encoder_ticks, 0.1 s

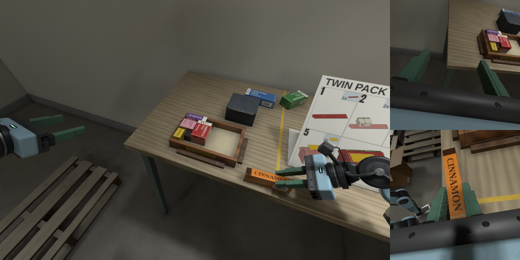R joints 25 54 -11 113 -85 63 -54, 430 -253 48, 25 76 -61, 95 -31 0, 26. L joints 17 68 6 127 -112 40 6, 501 333 201, 79 -44 -44, -48 -88 1, 81. Torso joints 452. Base. Head 0 46. Camera 167 0 527, 70 0 -72, 0 -100 0
2328,2662,1919,3330,1080,2762,1429,26,2242,2821,2119,3492,774,2508,2115,81,452,0,0,2048,2048,2571

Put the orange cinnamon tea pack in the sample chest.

2337,2672,1924,3346,1085,2767,1451,23,2241,2821,2119,3492,774,2507,2115,81,452,0,0,2048,2047,2571
